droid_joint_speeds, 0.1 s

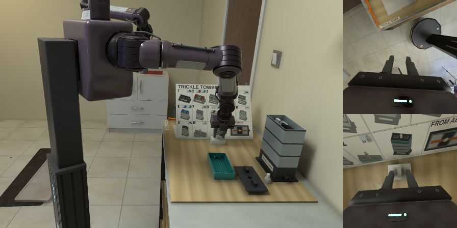R joints 89 33 -123 77 -32 9 84, 601 -139 59, 23 33 -91, 82 -57 0, 34. L joints 148 56 -132 126 -81 29 92, 386 258 334, 0 0 -100, -85 -52 0, 34. Torso joints 853. Base. Camera -302 -951 584, 56 76 -34, 82 -58 5

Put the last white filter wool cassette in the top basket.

[-0.02, -0.01, 0.00, -0.03, 0.01, 0.01, -0.01, 0.69, 0.00, 0.00, 0.00, 0.00, 0.00, 0.00, 0.00, 0.69, 0.000, 0.000, 0.000, 0.00]
